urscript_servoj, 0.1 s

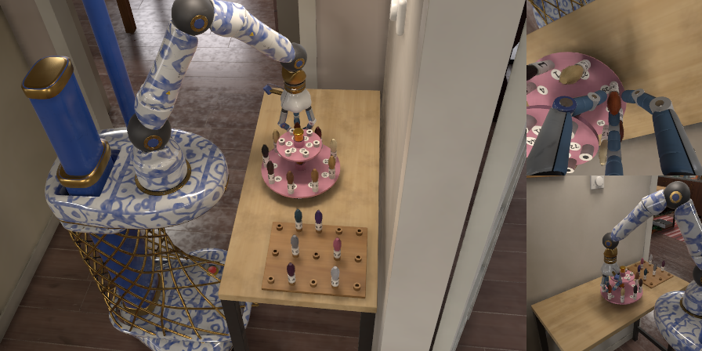R joints -27 24 5 113 -3 43 -5, 415 220 929, 0 0 -100, 77 64 0, 26, tips 0 -21 146, 18 11 147, -18 10 147. Torso joints 540. Base. Camera 601 -1028 2070, -16 67 -73, 99 15 -9
servoj([-0.4734, 0.4216, 0.0956, 1.9751, -0.0567, 0.7442, -0.0958])
rq_move(208)
set_thumb([0.000, -0.021, 0.146])
set_index([0.018, 0.011, 0.147])
set_middle([-0.018, 0.010, 0.147])
set_torso([0.540])
set_base([0.000, 0.000, 0.0000])

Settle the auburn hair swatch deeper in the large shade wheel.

servoj([-0.4699, 0.3926, 0.0985, 1.9681, -0.0525, 0.7799, -0.0998])
set_middle([-0.018, 0.011, 0.146])
set_base([0.000, 0.000, 0.0001])
